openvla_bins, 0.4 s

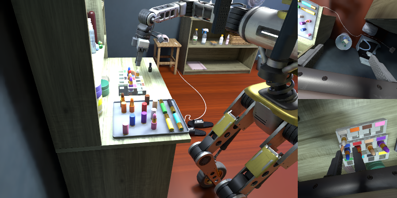R -54 -180 950, -22 84 49, 16 53 -83, 25. L 135 -89 271, -5 85 53, 33 52 -79, 110. Base. Camera 469, 5 -85 -53

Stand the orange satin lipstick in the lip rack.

126 154 63 128 128 128 57 128 128 128 128 128 128 255 128 128 128
